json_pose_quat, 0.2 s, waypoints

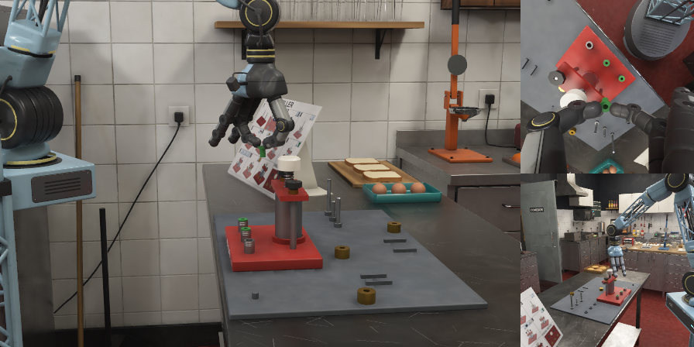R 415 -414 235, 1 0 -100, -15 99 0, 11, tips 0 -21 158, 30 113 167, 0 14 160, -30 112 167. Base. Camera -505 -1506 465, 63 75 -20, 77 -64 0
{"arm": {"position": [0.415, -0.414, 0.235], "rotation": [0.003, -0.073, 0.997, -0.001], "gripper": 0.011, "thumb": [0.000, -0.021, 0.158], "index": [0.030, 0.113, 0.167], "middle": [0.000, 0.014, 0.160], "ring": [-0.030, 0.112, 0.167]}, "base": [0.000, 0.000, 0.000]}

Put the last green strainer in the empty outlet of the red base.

{"arm": {"position": [0.373, -0.445, 0.251], "rotation": [-0.001, -0.042, 0.999, -0.003], "gripper": 0.000, "thumb": [0.000, -0.017, 0.156], "index": [0.030, 0.114, 0.166], "middle": [0.000, 0.009, 0.158], "ring": [-0.030, 0.114, 0.166]}}
